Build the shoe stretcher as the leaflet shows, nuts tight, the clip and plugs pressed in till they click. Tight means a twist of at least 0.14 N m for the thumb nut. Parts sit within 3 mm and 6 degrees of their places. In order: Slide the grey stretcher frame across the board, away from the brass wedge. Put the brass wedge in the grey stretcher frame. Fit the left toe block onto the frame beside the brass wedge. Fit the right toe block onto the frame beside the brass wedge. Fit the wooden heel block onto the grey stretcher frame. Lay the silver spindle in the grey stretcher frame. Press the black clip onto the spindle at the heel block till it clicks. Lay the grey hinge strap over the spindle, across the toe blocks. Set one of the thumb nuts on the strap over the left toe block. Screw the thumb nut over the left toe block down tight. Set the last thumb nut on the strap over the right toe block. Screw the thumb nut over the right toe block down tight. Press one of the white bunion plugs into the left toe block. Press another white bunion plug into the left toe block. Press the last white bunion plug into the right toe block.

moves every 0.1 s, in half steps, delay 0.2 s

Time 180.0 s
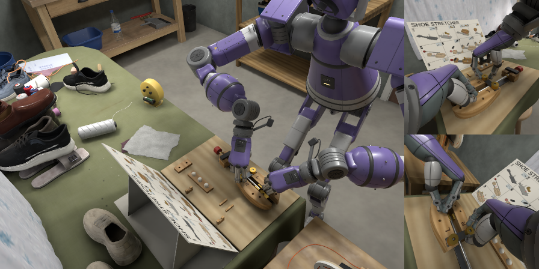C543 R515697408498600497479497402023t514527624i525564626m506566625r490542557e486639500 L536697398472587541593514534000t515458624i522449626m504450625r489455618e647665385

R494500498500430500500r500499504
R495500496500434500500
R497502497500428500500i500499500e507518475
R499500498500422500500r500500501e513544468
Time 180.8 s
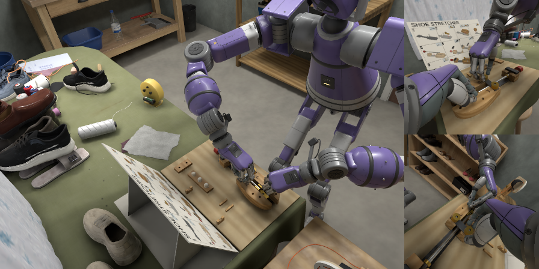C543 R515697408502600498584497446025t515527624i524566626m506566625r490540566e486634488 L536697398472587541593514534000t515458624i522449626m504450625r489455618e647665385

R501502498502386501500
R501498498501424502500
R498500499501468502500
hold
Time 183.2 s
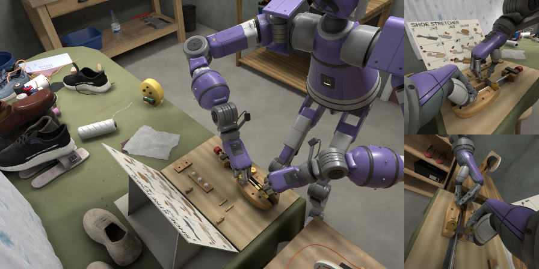C543 R515698408500600497519497402012t513533624i524559626m505560625r490541557e484633501 L536697398472587541593514534000t515458624i522449626m504450625r489455618e647665385

R499500498498606501500
R499500498498618501500i497486495r500501499e535562429
R497500497499620502500
R496498499501594502500
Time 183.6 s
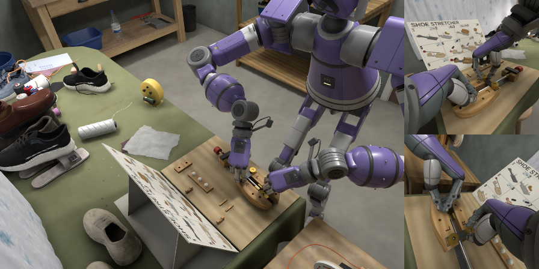C543 R515698408498600497452496412011t512533624i524559626m505560625r490542557e489645493 L536697398472587541593514534000t515458624i522449626m504450625r489455618e647665385

R496498501501552502500t512523492i498489496m500488494
hold
hold
hold
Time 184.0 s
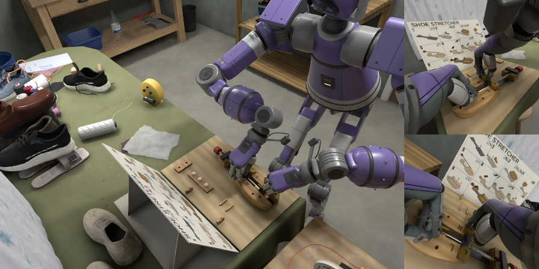C543 R515698408496600498415496448010t509533623i524557625m506561625r490543556e494651484 L536697398472587541593514534000t515458624i522449626m504450625r489455618e647665385

R498498499502504501500t506512497i498494498m500494498
R498498499502500501500t499500500i499500500m500500501
R498498501502458499500t500499500i500501500m500501500e476474533
R498498501502410499500t501499500i500502500m500501500
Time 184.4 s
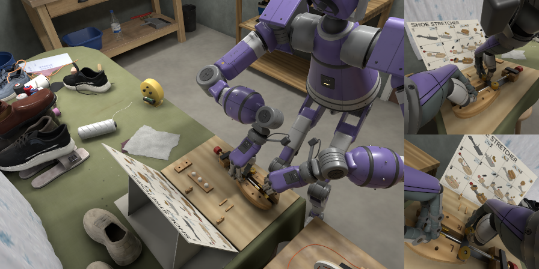C543 R515698408496600498414495450011t510533624i525557625m506560625r490543556e495651483 L536697398472587541593514534000t515458624i522449626m504450625r489455618e647665385

R497498503502382499500t501499499i500502499m500502499e453440590
R499498502500382500500t500499499i500502499m500503499
R500498500498424499500t502496500i500508500m500505500r500499504
R500500500499468498500t503497501i499508500r500498506
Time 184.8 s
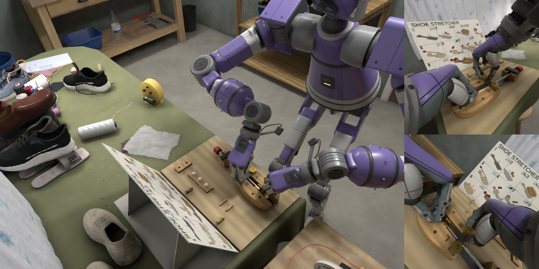C543 R515697408497600498458497409017t510530624i526560626m506563625r490543556e487641498 L536697398472587541593514534000t515458624i522449626m504450625r489455618e647665385

Rt503498501i498506500m500502500r500497507
Rt502500501i499501500r500499505
Rt502504500i499497500m500497500r500500505
R500502500t502506500i500495500m500495500r500500503
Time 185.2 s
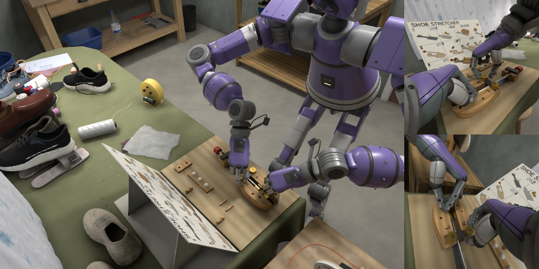C543 R515697408498600497481496402026t513527624i525568625m506567625r490541562e486639500 L536697398472587541593514534000t515458624i522449626m504450625r489455618e647665385

R501504498501498498500t501506500i500495500
Rt500505500i500495500m500495500
Rt500499500i500495500m500495500
Ri500495500m500498500
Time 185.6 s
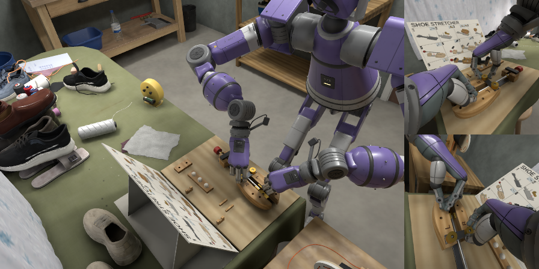C543 R515697408499600497481497402017t515531625i524563625m506562625r490540566e486639500 L536697398472587541593514534000t515458624i522449626m504450625r489455618e647665385

R500502500500508500500t501508498i499497499m500498499
R500504500500550500500t502522493i498493497m500493496r500500498e511522476
R500504500500596500500t504531488i498489495m500488494r500500497
R499500498500620500500t504525491i498489496m499489495r500500497e539556416
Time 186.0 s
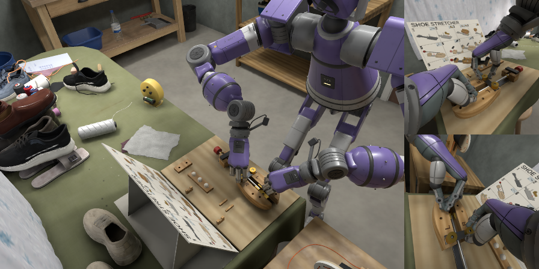C543 R515697408499600497480497402015t514530625i524560626m506560626r490540566e486639500 L536697398472587541593514534000t515458624i522449626m504450625r489455618e647665385

R499500498500620500500t508527490i498489496m499487494r500500497
R498500499501580502500t512529488i497489496m498484492r500500497
Rt514530487i497488495m499484492r500500497
Rr500500497
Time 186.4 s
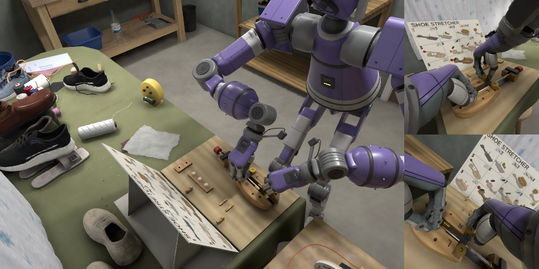C543 R515698408498600498419497441011t508534623i524558625m506561625r490540563e493649486 L536697398472587541593514534000t515458624i522449626m504450625r489455618e647665385

R496500501500502500500t515529487r500501497
hold
hold
R496498499t511522491i497491496m501487494r500501499 L504492501
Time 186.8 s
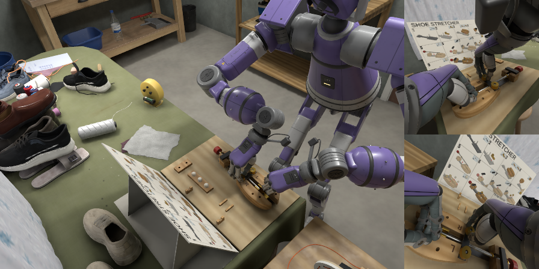C543 R516698408497600498412497452009t509535623i524558625m504561625r490540559e495651483 L536697398472587541593514534000t515458624i522449626m504450625r489455618e647665385

R496496499t504508498i499497499m501496498r499500500 L504470499
Rt499500500i500501500m499500500r500499501 L512440489497504497500
Rt500499500m499501500r500499501 L525426472490510493500
Rt500499500i500502500m499501500 L543442452481518488500t500497499
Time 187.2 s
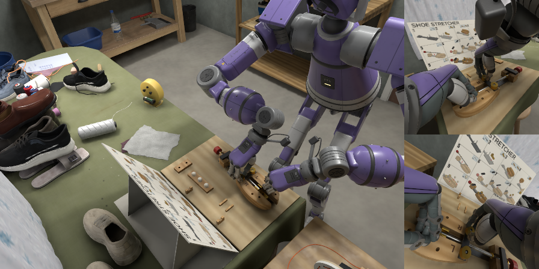C543 R515697408497600498412497453011t509534623i524558624m505561625r490542557e495651483 L537695399473587541593513534000t515458624i522449626m504450625r488450621e647664384

R498496499t501499500i500502500m500502500 L558466438471524485500
R500480500t502494500i500506500m500505500r500500501 L566484432469526485500
R500466500t505493500i499507500m501504500r500500504 L569486426467526484500
R502472501t505495500i499505500m502503499r500500505 L567486428467526486500
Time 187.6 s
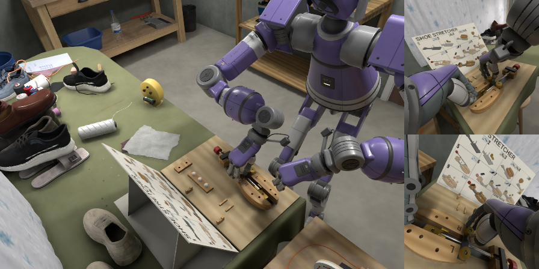C543 R515697408497600498412497453017t509531624i525562625m504564626r490541558e495650482 L547683388486595529598509520000t514458624i522449626m504450625r488449622e652650376

Rm502501500r500500505 L564486431466526488500
Rt502501501r500500504 L556488443469522491500
L541494458479516494500
L524496476487508496500
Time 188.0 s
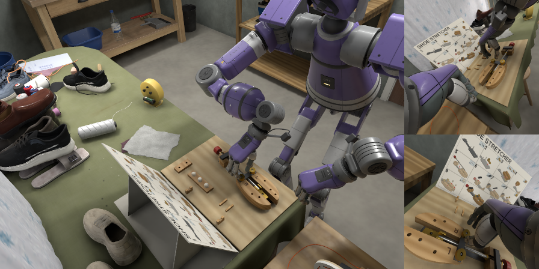C543 R515692408497600498412497453027t514525624i524567625m506567625r490540564e494649482 L561681372498600508600502500000t514458624i522449626m504450625r488449622e660641375

Rt501500500i500500501 Lt501497499
L500500500
hold
hold
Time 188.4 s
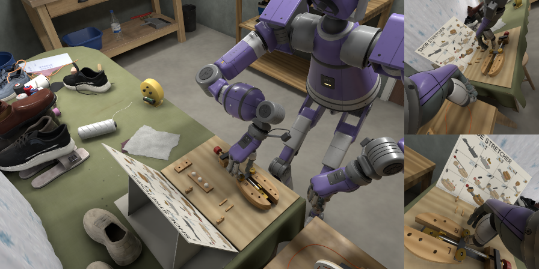C543 R515692408497600498412497453026t515527625i524568625m506567626r490540566e494649482 L565680368500600499600500495000t514458624i522449626m504450625r488449622e662639375

hold
hold
R499498502
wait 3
Rt500499500i500502500m500499499
Rt500491502i499511502m499492494
Rt500478502i497525502m499481478
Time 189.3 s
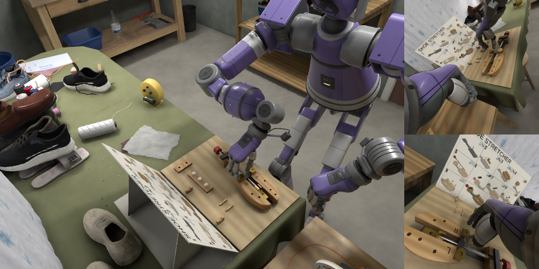C543 R515692408497600498412497453026t515526625i524568626m506567625r490540566e494649482 L565680368500600500600500495000t515458624i522449626m504450625r488449622e662639375

Rt500468499i493532498m500480463
Rt500471496i493525495m500488461
Ri498514496m500495474
Rt500492498i497506498m501497490
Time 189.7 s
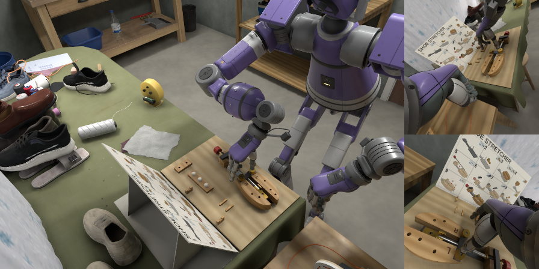C543 R515692408497600498412497453062t515496625i518600625m505545588r490540566e494649482 L565680368500600500600500495000t515458624i522449626m504450625r488449622e662639375

Rm501499495
Ri498500500
R485502500500496500500t500511502i499488502e491488508
R459504498500492500500t500516501i500488502m500500499
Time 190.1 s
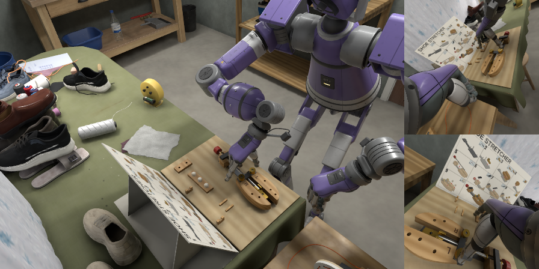C543 R515692408497600498412497453072t515488623i515606623m506543576r490540566e494649482 L565680368500600500600500495000t515458624i522449626m504450625r488449622e662639375

R432508499501488498500t500515499i500489501
R417508499501484496500t500510494i500490494
R407508498501482496500t500509487i500489488
R405508497501482498500t501510485i501488483
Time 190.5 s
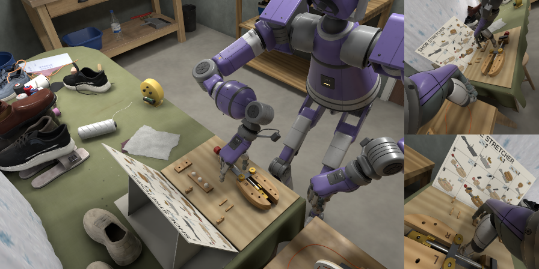C543 R506693408498600499415498448049t515504624i515593625m506544575r490540566e491647487 L565680368500600500600500495000t515458624i522449626m504450625r488449622e662639375

R417516499501486498500t501509488i501490488e486480533
R432524499500488500500t501512494i501490494
R454524499500492500500t501510498i501490499
R479514500t501505499i501495500
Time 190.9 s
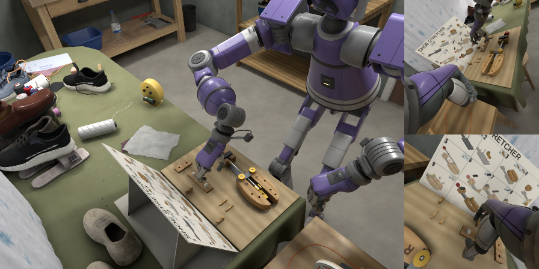C543 R486696407500600500422500437026t516518607i516575608m506544574r490540566e487642497 L565680368500600499600500495000t515458624i522449626m504450625r488449622e662639375

Ri500496500
Ri500498500
hold
R500504500
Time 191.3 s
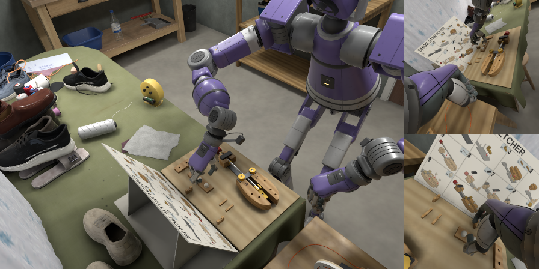C543 R484698407500600500423500436018t517523606i517569608m506544574r490540566e487642498 L565680368500600500600500495000t515458624i522449626m504450625r488449622e662639375

R500514500t500504499i501495498m500500499r500500499
R500522500t500502500i500500499m499500500r500500501
R500530500t500504499i501497499m500500499r500500499
R500532500t500501501i500502501m500500501r500500501
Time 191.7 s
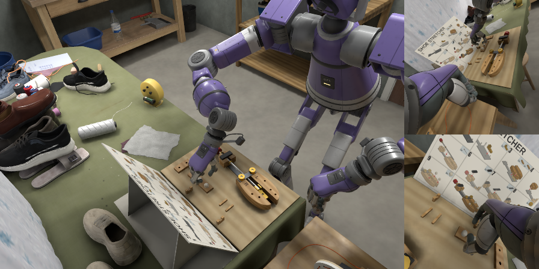C543 R484700407500600500423500436014t517525606i518565607m506544574r490540565e487642498 L565680368500600500600500495000t515458624i522449626m504450625r488449622e662639375

R500534500
R500534500t500502501i500498501
R500526500t500505500i500495500
R500512500
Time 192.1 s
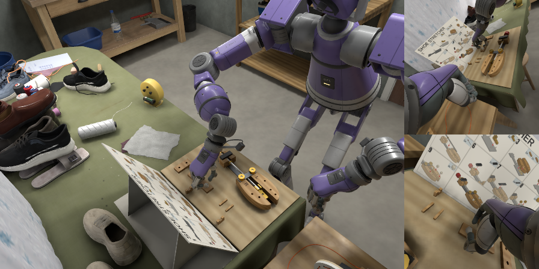C543 R484706407500600500423500436013t517527607i518567608m506544575r490540566e488645497 L565680368500600500600500495000t515458624i522449626m504450625r488449622e662639375

Rt500504500i500495500
Rt500502500i500495500
Rt500502500i500495500
Rt501501498i501497498m500500499r500500499
